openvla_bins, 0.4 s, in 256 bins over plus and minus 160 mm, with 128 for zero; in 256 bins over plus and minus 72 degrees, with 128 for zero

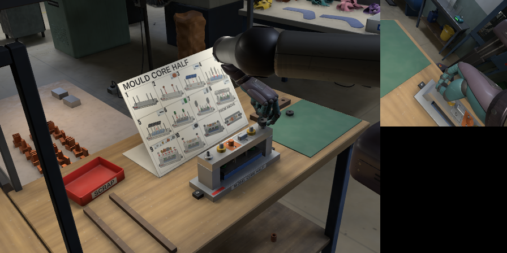R 220 -23 1155, 6 85 52, 87 21 -45, 5, tips 26 39 121, 24 55 123, 7 64 125, -10 43 56, -22 41 51. Base. Camera 702, -6 -86 -50

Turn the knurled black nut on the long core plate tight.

131 125 132 130 129 128 0 128 129 128 127 125 128 127 125 127 128 128 128 128 128 128 128 128 128
